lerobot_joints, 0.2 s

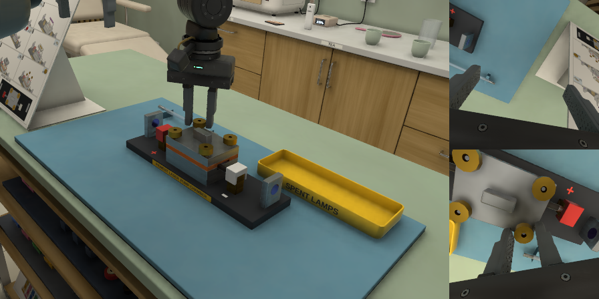R joints 106 15 -119 71 -72 22 127, 629 -197 950, 0 0 -100, -33 95 0, 29. L joints 121 -7 -128 54 -75 49 147, 626 70 1098, 0 0 -100, 0 100 0, 110. Torso joints 713. Camera 50 -554 1258, 78 40 -48, 49 -87 7
{"right_j1.pos": 105.9, "right_j2.pos": 14.7, "right_j3.pos": -118.7, "right_j4.pos": 70.5, "right_j5.pos": -71.8, "right_j6.pos": 22.5, "right_j7.pos": 126.6, "right_grip.pos": 26, "left_j1.pos": 120.9, "left_j2.pos": -6.9, "left_j3.pos": -128.0, "left_j4.pos": 54.0, "left_j5.pos": -75.2, "left_j6.pos": 48.7, "left_j7.pos": 146.8, "left_grip.pos": 100, "t1.pos": 712.8}

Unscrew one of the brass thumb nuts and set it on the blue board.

{"right_j1.pos": 103.9, "right_j2.pos": 15.3, "right_j3.pos": -114.1, "right_j4.pos": 68.9, "right_j5.pos": -75.8, "right_j6.pos": 19.8, "right_j7.pos": 153.8, "right_grip.pos": 26, "left_j1.pos": 120.9, "left_j2.pos": -7.0, "left_j3.pos": -128.1, "left_j4.pos": 53.9, "left_j5.pos": -75.2, "left_j6.pos": 48.8, "left_j7.pos": 146.7, "left_grip.pos": 100, "t1.pos": 712.9}
